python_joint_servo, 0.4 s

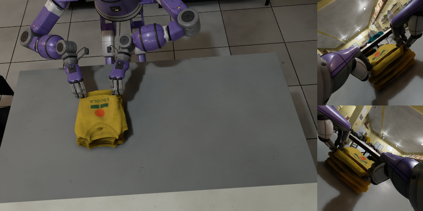R joints 68 48 -39 128 -164 61 -133, 575 -131 83, 48 13 -86, 84 22 50, 0, tips 19 38 125, 22 55 127, 4 49 127, -13 47 122. L joints 122 37 -102 123 9 -71 94, 577 12 86, 50 -13 -86, -83 22 -51, 1, tips 11 -35 124, 22 -50 126, 4 -52 128, -13 -47 122. Torso joints 276. Base. Camera 1464 228 1237, -57 -2 -82, 5 100 -6
right.servo_j([1.188, 0.836, -0.683, 2.232, -2.859, 1.062, -2.326])
right.gripper.move(0.000)
right.move_thumb(0.019, 0.038, 0.125)
right.move_index(0.022, 0.055, 0.127)
right.move_middle(0.004, 0.049, 0.127)
right.move_ring(-0.013, 0.047, 0.122)
left.servo_j([2.121, 0.638, -1.786, 2.148, 0.153, -1.231, 1.636])
left.gripper.move(0.001)
left.move_thumb(0.011, -0.035, 0.124)
left.move_index(0.022, -0.050, 0.126)
left.move_middle(0.004, -0.052, 0.128)
left.move_ring(-0.013, -0.047, 0.122)
torso.move(0.276)
base.move(0.000, 0.000, 0.000)

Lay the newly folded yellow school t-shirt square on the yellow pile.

right.servo_j([1.174, 0.830, -0.669, 2.236, -2.853, 1.072, -2.340])
right.move_thumb(0.019, 0.065, 0.111)
right.move_index(0.020, 0.038, 0.118)
right.move_middle(0.004, 0.044, 0.121)
right.move_ring(-0.013, 0.054, 0.122)
left.servo_j([2.116, 0.637, -1.791, 2.152, 0.158, -1.232, 1.637])
left.gripper.move(0.000)
left.move_thumb(0.019, -0.063, 0.111)
left.move_index(0.019, -0.035, 0.117)
left.move_middle(0.005, -0.044, 0.120)
left.move_ring(-0.013, -0.052, 0.122)
